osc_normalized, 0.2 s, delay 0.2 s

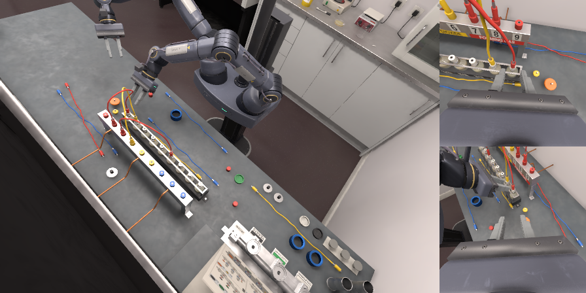R 491 -384 244, 32 64 -70, 90 -44 0, 32. L 546 -198 147, 71 5 -70, 6 -100 0, 32. Base. Camera 904 463 956, -49 -24 -84, -67 72 18

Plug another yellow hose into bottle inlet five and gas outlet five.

[-0.057, 0.004, 0.002, 0.001, 0.014, -0.001, 0.41, -0.210, 0.000, 0.149, 0.000, 0.000, 0.000, 0.41, 0.000, 0.000, 0.000]
